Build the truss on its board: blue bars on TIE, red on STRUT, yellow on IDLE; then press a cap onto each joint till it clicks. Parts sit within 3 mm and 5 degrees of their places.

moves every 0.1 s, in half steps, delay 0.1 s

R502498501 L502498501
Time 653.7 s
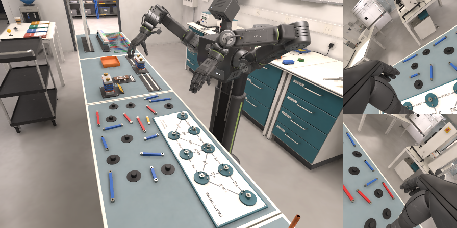C534 R456600542500600500422500438080t513490603i518589604m503590605r489590602l476588586e478560633 L532600455500600500578500562080t513510603i518411604m503410605r489410602l476412586e626552477

R502496501 L502496501
R502486501e500488497 L502486501e497488500
R500474503e498474499 L503474502e498474499
R502458504e498458499 L502458504e498458499
R502446504e498450499 L502446504e497448500
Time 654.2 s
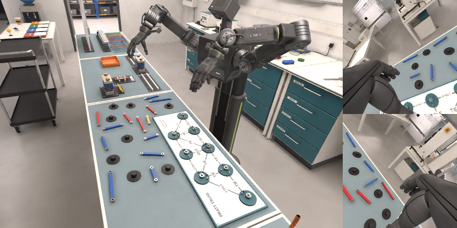C534 R456598542500600500422500438080t513490603i518589604m503590605r489590602l476588586e478558633 L532598455500600500578500562080t513510603i518411604m503410605r489410602l476412586e626551477

R503434502e500444497 L500434503e496444502
R502434501e501444496 L502434501e496444502
R502440501e501446496 L502440501e497446500
R502450501e500448497 L502450501e498448499
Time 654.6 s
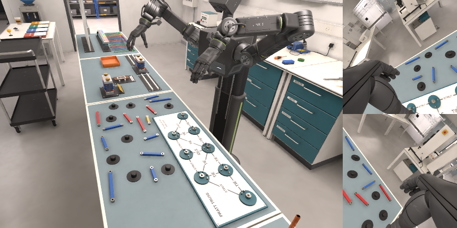C534 R456587542500600500422500438080t513490603i518589604m503590605r489590602l476588586e479549633 L532588455500600500578500562080t513510603i518411604m503410605r489410602l476412586e626542477

R502450501e498448499 L502450501e498448499
R502448501e498448499 L502448501e498448499
R502446504e498448499 L503446502e498448499
R502446504e498448499 L503446502e498448499
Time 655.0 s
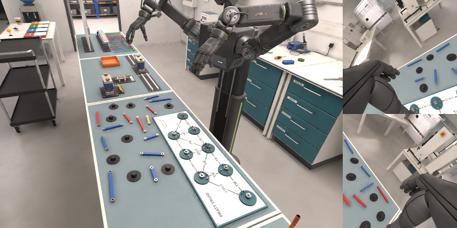C534 R456578542500600500422500438080t513490603i518589604m503590605r489590602l476588586e479540633 L532579455500600500578500562080t513510603i518411604m503410605r489410602l476412586e626533477

R503444502e500446497 L502444504e497446500
R502446501e500448497 L500446503e496446499
R502446501e500448497 L500446503e496446499
R502448501e498448499 L502448501e497448498
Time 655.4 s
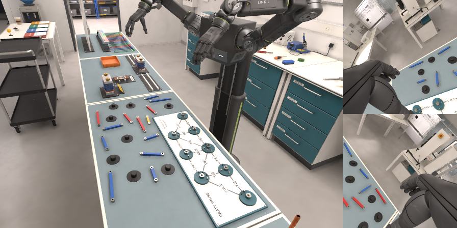C534 R456569542500600500422500438080t513490603i518589604m503590605r489590602l476588586e479531633 L532570455500600500578500562080t513510603i518411604m503410605r489410602l476412586e626523477

R502448501e498448499 L502446501e498446499
R503448502e498448499 L503448502e498446499
R502454504e498448499 L503454502e497448498
R502466504e498458499 L503466502e497456498
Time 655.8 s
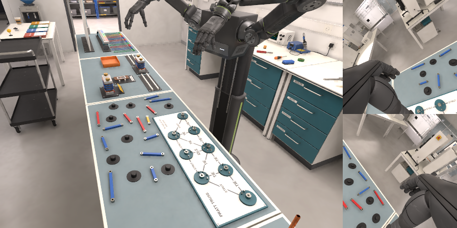C534 R456560542500600500422500438080t513490603i518589604m503590605r489590602l476588586e479522633 L532561455500600500578500562080t513510603i518411604m503410605r489410602l476412586e626514477

R500480503e498474499 L502480501
R502492501
hold
hold
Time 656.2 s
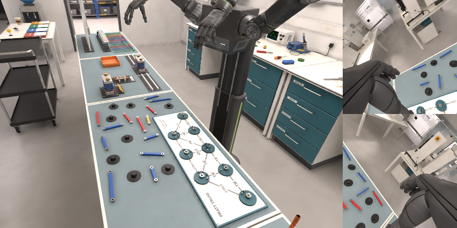C534 R456556543500600500422500438080t513490603i518589604m503590605r489590602l476588586e478516633 L532557455500600500578500562080t513510603i518411604m503410605r489410602l476412586e626509477

hold
hold
B501501499
B505507495
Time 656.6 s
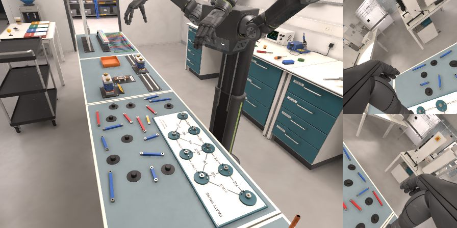C534 R456556542500600500422500438080t513490603i518589604m503590605r489590602l476588586e478516633 L532556455500600500578500562080t513510603i518411604m503410605r489410602l476412586e626509477

B513517488
B521528480
B528537474
B534544470
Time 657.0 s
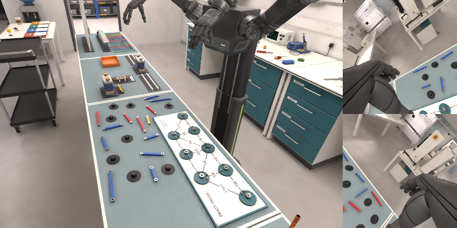C534 R455556540500600500419500441080t513490603i518589604m503590605r489590602l476588586e480516629 L527556449500600499581500559080t513510603i518411604m503410605r489410602l476412586e622509468

B539549466
B541552463
B542553461
B541552462
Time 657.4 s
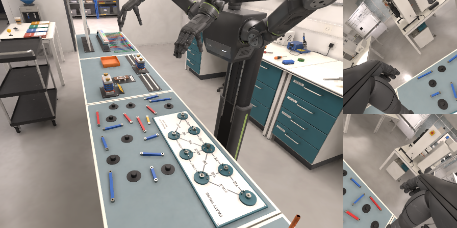C534 R451556526500600500415500448080t513490603i518589604m503590605r489590602l476588586e484516614 L515557430500600500585500552080t513510603i518411604m503410605r489410602l476412586e611509441

B539549464
B535544468
B530538473
B523530479
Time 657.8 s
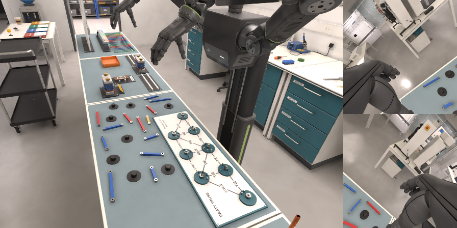C534 R445556513500600500409500458080t513490603i518589604m503590605r489590602l476588586e488516599 L497557410500600500591500542080t513510603i518411604m503410605r489410602l476412586e596509413

B515520486
B507509493
hold
hold
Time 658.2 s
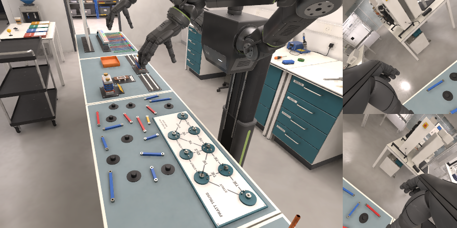C534 R442556509500600500408500461080t513490603i518589604m503590605r489590602l476588586e489517593 L491557404500600500592500539080t513510603i518411604m503410605r489410602l476412586e588508402

hold
hold
hold
hold
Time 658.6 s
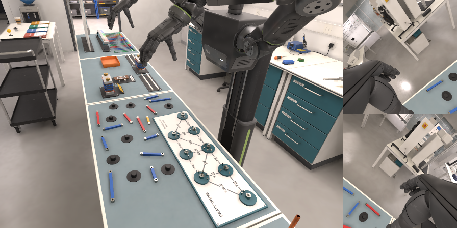C534 R443556511500600500408500461080t513490603i518589604m503590605r489590602l476588586e489516592 L492556407500600500592500539080t513510603i518411604m503410605r489410602l476412586e588509402

hold
hold
hold
hold
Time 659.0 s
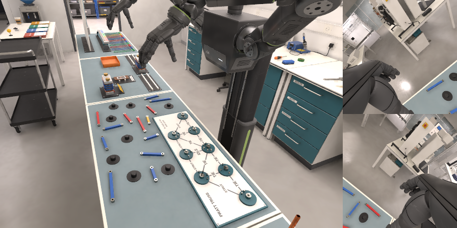C534 R443556510500600500408500461080t513490603i518589604m503590605r489590602l476588586e489516592 L491556405500600500592500539080t513510603i518411604m503410605r489410602l476412586e588509402

hold
hold
hold
Lr500504501
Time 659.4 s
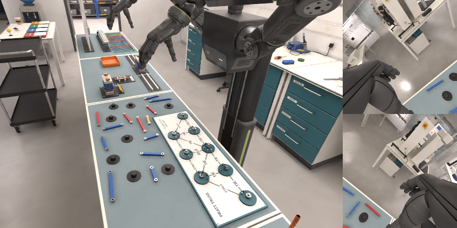C534 R443556510500600500408500461080t513490603i518589604m503590605r489590602l476588586e489516592 L491556405500600500592500539080t513510603i518411604m503410605r489410602l476412586e588509402

Li501500500m501500500r500524499l501513505
Li502500500r501551481l504539502
Lm502500500r502551460l506554482
Lr502531456l505541462
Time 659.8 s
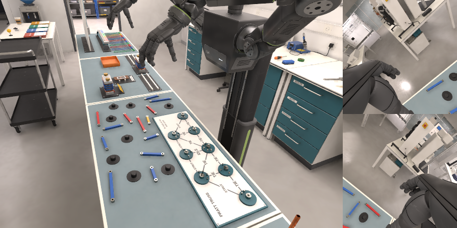C534 R443556510500600500408500461080t513490603i518589604m503590605r489590602l476588586e489516592 L492556405500600500592500539080t513510603i519411604m504410605r489448595l478437591e588509402

Lr502508470l503518463
hold
Ll501500495
L504498501r500500499l500500498
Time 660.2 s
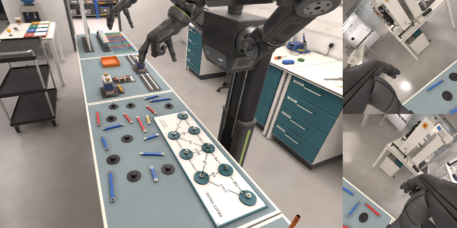C534 R443556510500600500408500461080t513490603i518589604m503590605r489590602l476588586e489516592 L491556405500600500592500539080t513511603i520411604m505410605r492466556l482467552e588509402

L509498493500496500500
L517500476501490503500l500500499
L532504454505482504500l500500499
L548510432508474507500
L563520416512466507500
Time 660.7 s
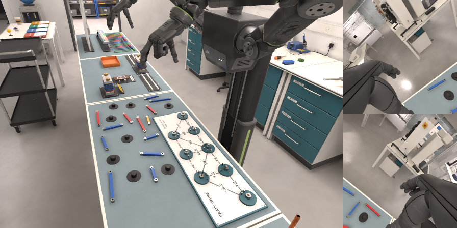C534 R442556511500600500408500461080t513490603i518589604m503590605r489590602l476588586e489516592 L493557402499600501590500543080t513511603i520411604m505410605r492466556l482468551e591510401

L575534406514460507500
L580554404519456507500
L578576414524454509500
L568602431531454507500
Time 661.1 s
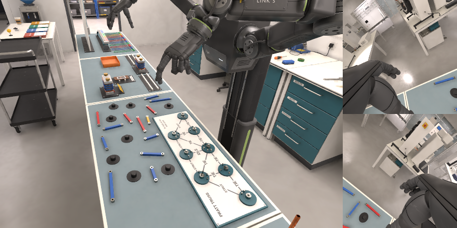C534 R443556510500600500408500461080t513490603i518589604m503590605r489590602l476588586e489516592 L505562387493599509579500562080t513511603i520411604m505410605r492466556l482468550e602521395

L546630457538458507500e538648465
L516654487545462506500e508662467
L480674527550470503500e474674471
L443686569552478498500e439678480
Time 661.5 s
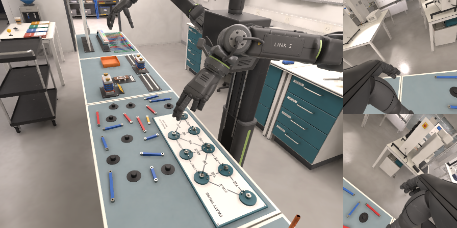C534 R443556510500600500408500461080t513490603i518589604m503590605r489590602l476588586e489516592 L513578377485596524563490577080t513511603i520411604m505410605r492466556l482468550e611546389

L411690616550490493500e402676489
L381678661544500491500e367658502
L369660701536510488500e340632518
L370636733526520486500e321604535
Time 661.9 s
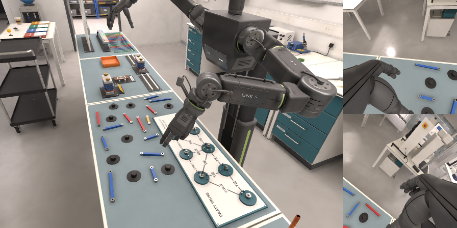C534 R443556510500600500408500461080t513490603i518589604m503590605r489590602l476588586e489516592 L500614394482583554553462576080t513511603i520411604m505410605r492466556l482468550e597575387

L382612753514528486500e311576550
L399588759498534487500e305542563
L421570750484538490500e306514576
L444556729474542497500e317488586
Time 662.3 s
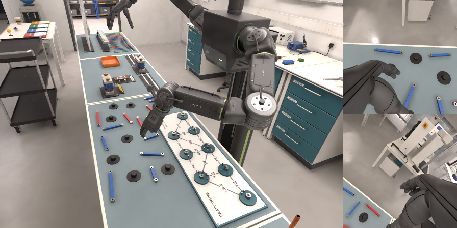C534 R442556510500600500408500461080t513490603i518589604m503590605r489590602l476588586e489516592 L479636435498577564558449563080t513511603i520411604m505410605r492466556l482468550e565590394

L463546699463542501500e333468594
L476538666457540508500e351450599
L485532629453536513500e372440598
L486526595451534516500e395436596
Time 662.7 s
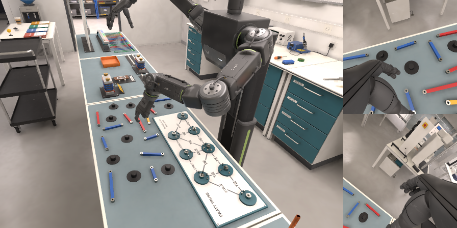C534 R442556511500600500408500461080t513490603i518589604m503590605r489590602l476588586e489516592 L471645471513587547572459555080t513511603i520411604m505410605r492466556l482468550e535587410

L487520565455530520500e413436592
L485514541456528522500e430438585
L483508524462524522500e448446572
L484504513468518518500e463456561
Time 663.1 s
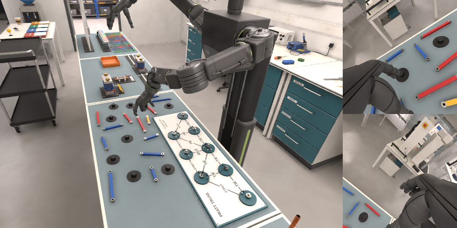C534 R442556511500600500408500461080t513490603i518589604m503590605r489590602l476588586e489516592 L468650485510598519586482549080t513511603i520411604m505410605r492466556l482468550e519576426

L487500506476514514500e475468546
L491498501484508509500e485480531
L496498499492506505500e492488516
L500498500497502503500
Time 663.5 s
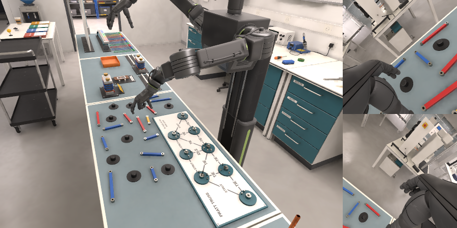C534 R442556511500600500408500461080t513490603i518589604m503590605r489590602l476588586e489516592 L465651486501600501591498542080t513511603i520411604m505410605r492466556l482468550e514569434

hold
hold
hold
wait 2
L505498498
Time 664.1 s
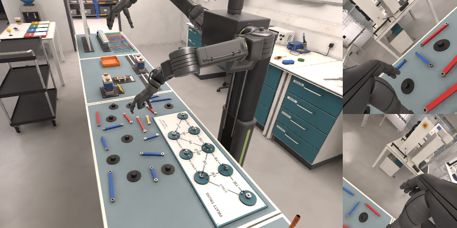C534 R442556511500600500408500461080t513490603i518589604m503590605r489590602l476588586e489516592 L464651486500600500591500541080t513511603i520411604m505410605r492466556l482468550e513568436

hold
hold
L505498498
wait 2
L503498499
hold
Ri501500500r500491501l500498501
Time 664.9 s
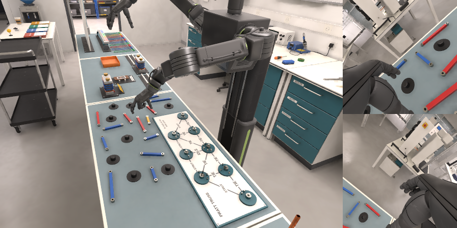C534 R442556511500600500408500461080t513490603i518589604m503590605r489590602l476588586e489516592 L465651486500600500591500541080t513511603i520411604m505410605r492466556l482468550e513568435

Rm501500500r500464495l502480506
Ri502500500m502500500r502446473l505455497
Rr502455456l506448474
Rl504465460
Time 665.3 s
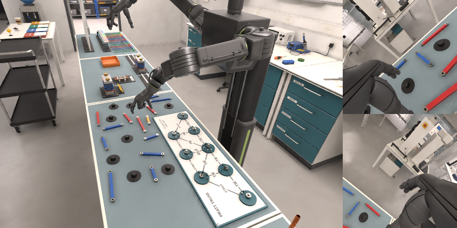C534 R442556511500600500408500461080t513490603i519589604m504590605r489555597l478567591e489516592 L465651486500600500591500541080t513511603i520411604m505410605r492466556l482468550e513568435

hold
Rl500499486
Ri500499500r500501495l500501495 Li500501501
R509510505500496500500t500506501i500491501m500494500 L500510506t500494501i500509501m500506500
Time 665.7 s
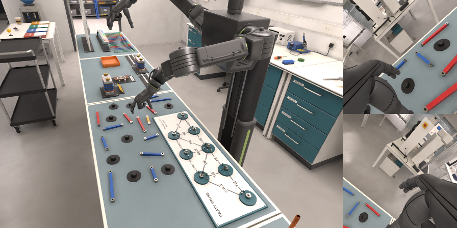C534 R442556511500600500408500461080t513489603i520589604m505590605r491533559l482532552e489516592 L465651486500600500591500541080t513511603i520411604m505410605r492466556l482468550e513568435

R516530514500490500500t500511501i500486501m500488500 L496526516t500489501i500514501m500512500
R526558529500482500500t500511501i500486501m500488500 L488554534t500489501m500512500e498556540
R535586545500474500500t500513500i500488500m500488500 L480578548t500488500i500510499m500512500e509596552
R542606554500466500500t500512500i500489500m500488500 L480592554t500488500i500511500m500512500e522620557
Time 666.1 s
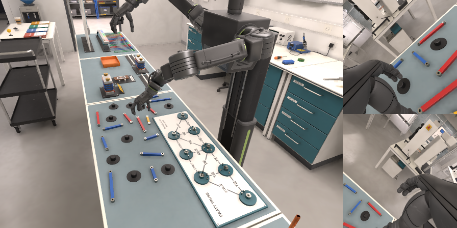C534 R445562514500600500411500455064t513500605i520574606m505578605r491534555l482533550e489519596 L463656489500600500591500541064t513500605i520425605m505422605r492466556l482468550e513572438

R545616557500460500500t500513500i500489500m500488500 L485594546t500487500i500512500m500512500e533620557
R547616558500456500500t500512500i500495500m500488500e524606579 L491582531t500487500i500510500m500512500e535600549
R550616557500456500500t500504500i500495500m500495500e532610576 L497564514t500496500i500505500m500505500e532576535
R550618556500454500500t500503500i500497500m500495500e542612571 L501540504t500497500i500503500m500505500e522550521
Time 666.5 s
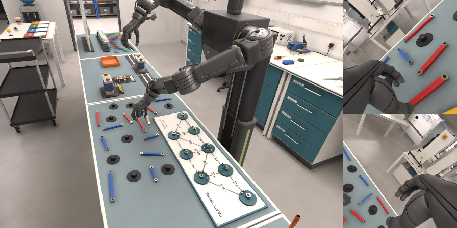C534 R452582524500600500424500435037t513514605i520564606m505564605r491534555l482533550e492534609 L460672497501600500591499541036t513485605i520437605m505436605r492466556l482468550e517591448

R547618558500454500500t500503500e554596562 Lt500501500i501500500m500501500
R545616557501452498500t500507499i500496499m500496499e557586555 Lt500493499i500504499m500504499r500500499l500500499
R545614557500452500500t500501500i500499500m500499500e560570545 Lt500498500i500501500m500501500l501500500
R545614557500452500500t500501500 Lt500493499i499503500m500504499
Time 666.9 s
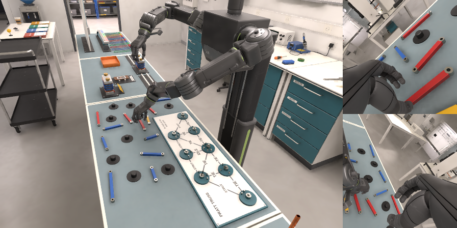C534 R460603534500600500445500417028t513519604i520560605m505560605r491534555l482533550e501552621 L460676497500600500591500541030t513483604i520440605m505439605r492466555l482468550e520597450

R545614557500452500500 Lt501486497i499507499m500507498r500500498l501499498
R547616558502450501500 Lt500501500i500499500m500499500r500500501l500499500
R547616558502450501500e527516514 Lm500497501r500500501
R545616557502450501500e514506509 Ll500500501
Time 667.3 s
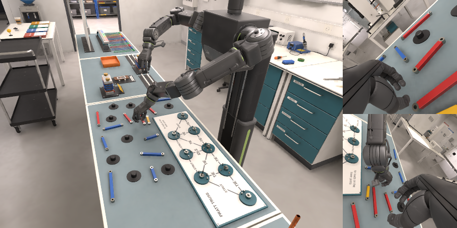C534 R467623544500600500471500404029t513518604i520560606m505561605r491534555l482533550e510561627 L460675497500600500591500541020t513476603i519443605m505443604r492466555l482467549e520597450

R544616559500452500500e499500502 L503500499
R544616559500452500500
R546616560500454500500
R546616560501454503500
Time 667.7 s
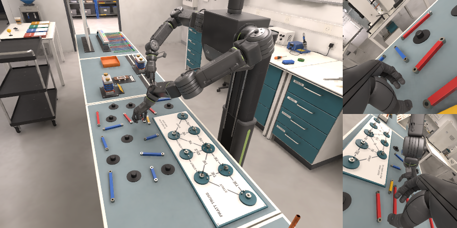C534 R475644554501600499499499400029t513518604i520560606m505561605r491534555l482533550e512562628 L460676497500600500591500541030t513482604i520440605m505439605r492466556l482467550e520597450

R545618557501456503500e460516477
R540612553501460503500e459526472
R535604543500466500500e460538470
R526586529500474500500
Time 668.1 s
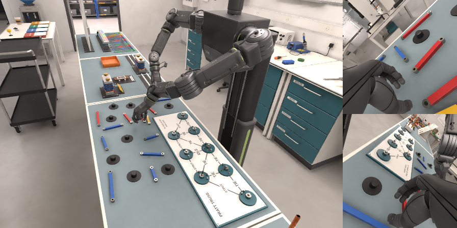C534 R481662563500600500522500402029t513518604i520560606m505561605r491534555l482533550e506564624 L460676497500600500591500541030t513482604i520440605m505439605r492466556l482467550e520598450

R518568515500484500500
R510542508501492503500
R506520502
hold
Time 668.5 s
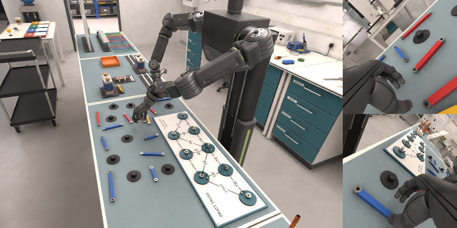C534 R484675567501600499533499406029t513518604i520560606m505561605r491534555l482533550e500570620 L460676497500600500591500541030t513482604i520440605m505439605r492466556l482467550e520597450

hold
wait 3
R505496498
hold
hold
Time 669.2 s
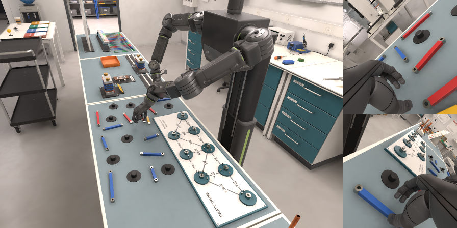C534 R484676568500600500534500406029t513518604i520560606m505561605r491534555l482533550e500570620 L460676497500600500591500541030t513482604i520440605m505439605r492466556l482467550e520597450

hold
L503496499
L504482501e502502494
L511470506500502500500e507508488
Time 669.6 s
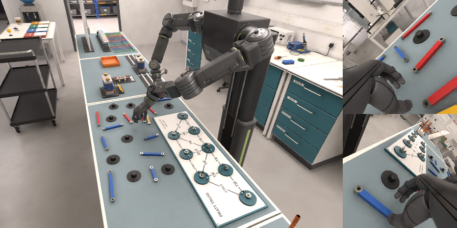C534 R484675567500600500534500406029t513518604i520560606m505561605r491534555l482533550e500570620 L460675497500600500591500541030t513482604i520440605m505439605r492466556l482467550e520597450

L528466523500510500500e516520485
L544474542500518500500e522532491
L550494548500520500500e529540502
L546514544500520500500e530544511
